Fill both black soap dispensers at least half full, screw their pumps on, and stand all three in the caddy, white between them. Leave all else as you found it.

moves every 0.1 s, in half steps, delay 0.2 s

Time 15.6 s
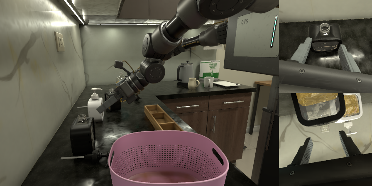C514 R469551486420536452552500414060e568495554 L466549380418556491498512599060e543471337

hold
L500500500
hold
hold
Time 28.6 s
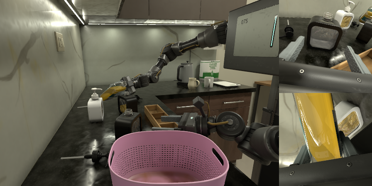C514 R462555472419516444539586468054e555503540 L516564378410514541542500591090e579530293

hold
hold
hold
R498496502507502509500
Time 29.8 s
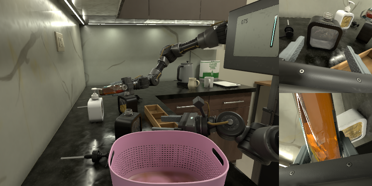C514 R460553473415507447516598487054e554506538 L516564378410514541542500591090e579530293

R500484500507500509500
R502492500505500506500
R502494500
hold
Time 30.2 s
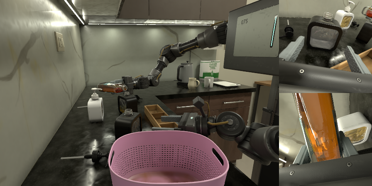C514 R460550473415502447506600495054e554506537 L516564378410514541542500591090e579531293

R502494500502500502500
hold
hold
R502496500500500502500
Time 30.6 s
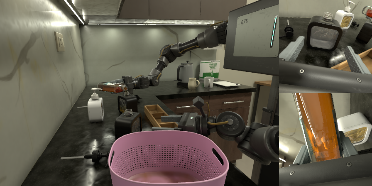C514 R460550473415502447505600497054e554505538 L516564378410514541542500591090e579531293

hold
hold
R500496498502500504500
R500494498
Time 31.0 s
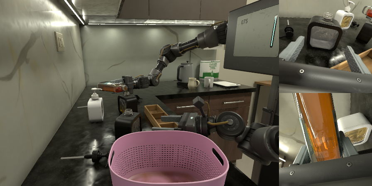C514 R460550473415502447504600497054e554505538 L516564378410514541542500591090e579531293

hold
hold
hold
hold
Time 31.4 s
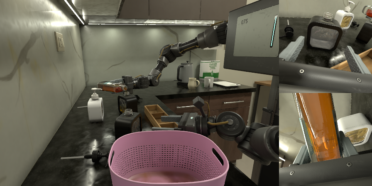C514 R460550473415501447503600498054e553505537 L516564378410514541542500591090e579531293

R502494500502500502500
hold
hold
R502496500500500502500
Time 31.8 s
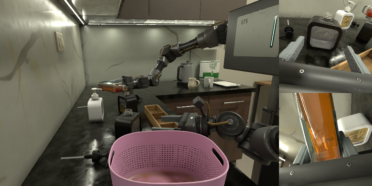C514 R460549473415502447503600498054e553505537 L516564378410514541542500591090e579531293

hold
hold
hold
hold
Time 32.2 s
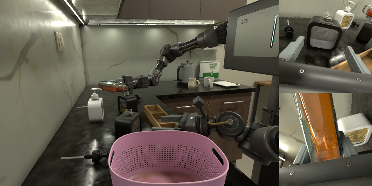C514 R460549473415501447503600498054e554505538 L516564378410514541542500591090e579531293

R502496500502500502500
R502494500502500504500
R502494500502500504500
R502494500502500504500
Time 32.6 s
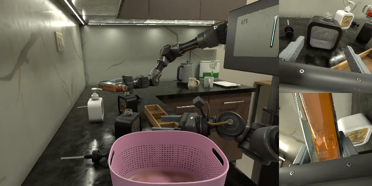C514 R460549473415501447502600499054e554505538 L516564378410514541542500591090e579531293

hold
hold
hold
hold
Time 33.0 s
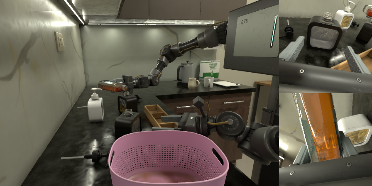C514 R460549473415500447501600500054e554505538 L516564378410514541542500591090e579531293

R500496498502500502500
hold
R502494498
R502496500500500502500
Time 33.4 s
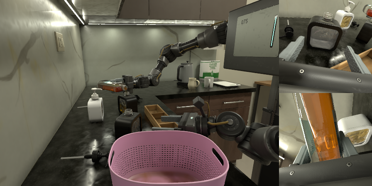C514 R460549473415501447500600500054e554505538 L516563378410514541542500591090e579531293

hold
R502504500496500496500
R500512500489500487500
R502520500484500481500
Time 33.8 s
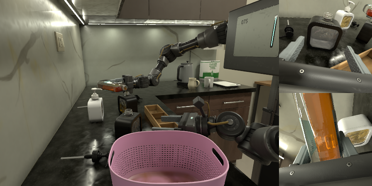C514 R460548473415500447500600501054e554505538 L516563378410514541542500591090e579531293

R502522500482500480500
R502518500482500480500
R502512498482500480500
R504508498484500483500
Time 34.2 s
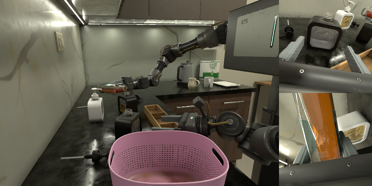C514 R460552473415505447511599491054e554506538 L516564378410514541542500591090e579531293

R504504498489500487500
R504500498
hold
hold
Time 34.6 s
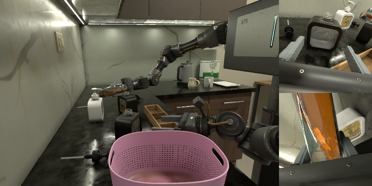C514 R460555473416510446524595480054e555506538 L516564378410514541542500591090e579531293

hold
hold
hold
hold
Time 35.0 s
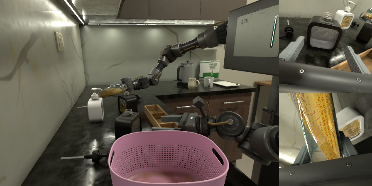C514 R460555473416510446525595479054e555506539 L516564378410514541542500591090e579531293

hold
hold
hold
hold
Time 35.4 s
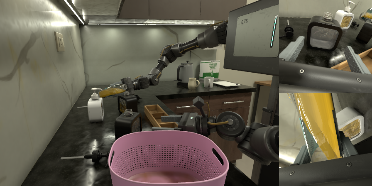C514 R460555472416510446525595479054e555506539 L516563378410514541542500591090e579531293

hold
hold
hold
hold
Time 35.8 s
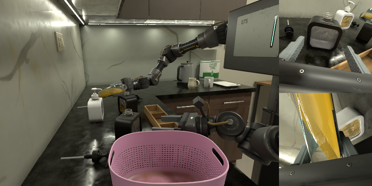C514 R460555472416510446525595479054e555506539 L516563378410514541542500591090e579531293

hold
R502486500
R506472495
R515448483e501462516
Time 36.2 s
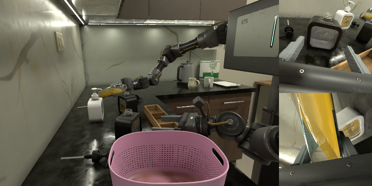C514 R460555472416510446525595479054e555506539 L516563378410514541542500591090e579531293

R529430469502502502500
R540414456502504502500
R547410446504504502500
R551414439
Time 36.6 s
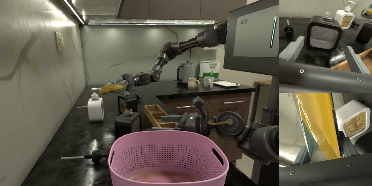C514 R463547470416511447525595479054e555500541 L516564378410514541542500591090e579531293

R550422431502502502500e492466499
R548440425502502500500
R543462416
R538486406500500500500
